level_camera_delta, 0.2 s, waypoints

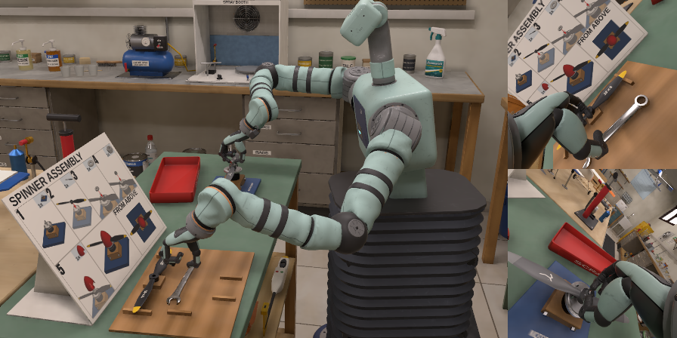R -72 595 1567, 0 100 0, -93 0 37, 5, tips 14 26 91, 15 51 92, 5 37 62. L -167 636 1034, -1 100 0, 98 1 -19, 14, tips 14 -20 91, 14 -58 91, 5 -37 62. Base. Camera 683, 0 36 93, 100 1 0

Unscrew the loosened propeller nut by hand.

R499500500500496500497t500499500i500495500m500500500 L500500499500500500501t500500500i500500500m500500500 B500500500
